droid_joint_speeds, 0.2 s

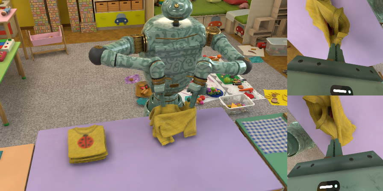R joints 118 52 -105 127 109 -83 30, 466 -171 904, 21 15 -97, 93 -34 15, 2. L joints 90 14 -73 98 107 -108 -33, 515 -33 907, 15 -26 -95, -52 80 -30, 3. Torso joints 216. Base. Camera 1509 -517 1683, -81 19 -55, 23 97 -1

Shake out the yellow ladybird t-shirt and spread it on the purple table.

[0.16, -0.02, 0.07, -0.01, 0.14, -0.16, -0.17, 1.00, 0.29, 0.06, -0.13, 0.15, 0.14, -0.08, 0.79, 1.00, 0.000, 0.000, 0.000, 0.00]
